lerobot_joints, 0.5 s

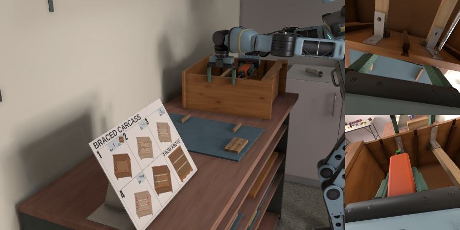R joints 93 40 -85 97 -58 28 -50, 540 -14 174, 20 90 -39, 98 -21 0, 42. L joints 115 15 -98 50 -83 89 -67, 642 159 176, 1 1 -100, -98 20 -1, 110. Torso joints 466. Base. Camera 451 2079 750, 21 -91 -36, -98 -21 -2
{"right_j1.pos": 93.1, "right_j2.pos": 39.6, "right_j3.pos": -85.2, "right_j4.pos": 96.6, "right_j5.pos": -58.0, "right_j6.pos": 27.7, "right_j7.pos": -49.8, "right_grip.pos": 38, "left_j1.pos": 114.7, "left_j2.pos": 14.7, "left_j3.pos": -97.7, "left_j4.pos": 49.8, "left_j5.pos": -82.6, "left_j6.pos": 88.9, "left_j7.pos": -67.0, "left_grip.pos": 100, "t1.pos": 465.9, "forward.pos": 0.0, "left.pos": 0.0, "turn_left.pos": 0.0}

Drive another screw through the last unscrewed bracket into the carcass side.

{"right_j1.pos": 93.1, "right_j2.pos": 38.9, "right_j3.pos": -85.2, "right_j4.pos": 96.4, "right_j5.pos": -57.9, "right_j6.pos": 27.6, "right_j7.pos": -49.7, "right_grip.pos": 29, "left_j1.pos": 114.7, "left_j2.pos": 14.7, "left_j3.pos": -97.6, "left_j4.pos": 49.9, "left_j5.pos": -82.6, "left_j6.pos": 88.9, "left_j7.pos": -66.9, "left_grip.pos": 100, "t1.pos": 466.0, "forward.pos": 0.0, "left.pos": 0.2, "turn_left.pos": 0.0}
